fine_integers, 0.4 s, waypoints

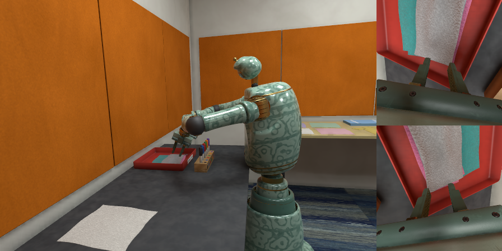R 548 -77 88, 41 0 -91, 91 1 41, 36. L 547 108 88, 40 -2 -91, -92 1 -40, 36. Base. Camera 117 1466 493, 25 -95 -17, -97 -24 -5
54830,-7715,8813,19783,19944,4220,3636,54677,10841,8812,-19828,20157,-4381,3631,0,0,0

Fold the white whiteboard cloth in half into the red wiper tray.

55754,-7682,14610,19779,19937,4200,4579,55487,10806,14552,-19758,20125,-4327,4574,2,5,1
